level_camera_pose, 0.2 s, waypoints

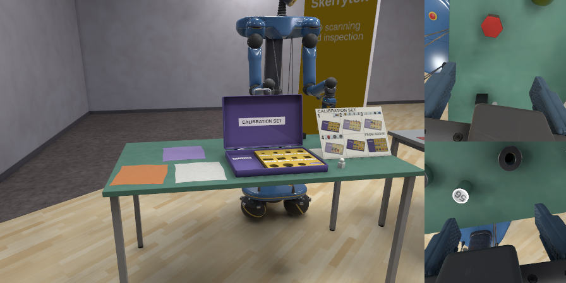R 368 432 1989, 0 100 0, -99 0 -14, 94. L 796 432 2047, 0 100 0, 13 0 -99, 94. Base. Camera 594, 0 29 96, 100 1 0
R592608747500600500401500486094 L699608762500600500513500401094 B500500500

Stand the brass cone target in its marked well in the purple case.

L699608762500600500512500401094 B500529500
